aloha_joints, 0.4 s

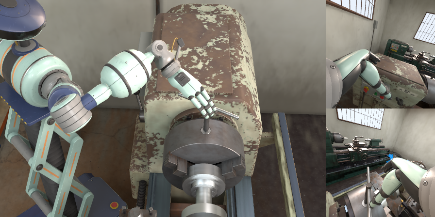R joints 40 132 -22 109 -101 88 -77, 311 -657 126, 34 -21 -92, -16 -97 17, 96, tips 15 -12 123, 21 105 125, 4 106 126, -12 107 121. L joints 100 38 -35 119 92 -85 91, 389 45 219, -5 -76 -65, -98 17 -12, 96, tips 15 12 123, 21 -106 124, 4 -106 125, -13 -107 122. Torso joints 490. Camera -443 -1334 1101, 47 53 -71, 75 -67 -1
[1.740, 0.667, -0.613, 2.073, 1.598, -1.492, 1.593, 1.00, 0.015, 0.012, 0.123, 0.021, -0.106, 0.124, 0.004, -0.106, 0.125, -0.013, -0.107, 0.122, 0.694, 2.295, -0.377, 1.911, -1.766, 1.529, -1.349, 1.00, 0.015, -0.012, 0.123, 0.021, 0.105, 0.125, 0.004, 0.106, 0.126, -0.012, 0.107, 0.121, 0.490]

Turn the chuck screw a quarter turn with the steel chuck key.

[1.741, 0.667, -0.613, 2.073, 1.598, -1.492, 1.594, 1.00, 0.015, 0.012, 0.123, 0.021, -0.106, 0.124, 0.004, -0.106, 0.125, -0.013, -0.107, 0.122, 0.437, 2.316, -0.242, 1.830, -1.722, 1.653, -1.273, 1.00, 0.015, -0.012, 0.123, 0.021, 0.105, 0.124, 0.004, 0.107, 0.126, -0.012, 0.107, 0.121, 0.490]
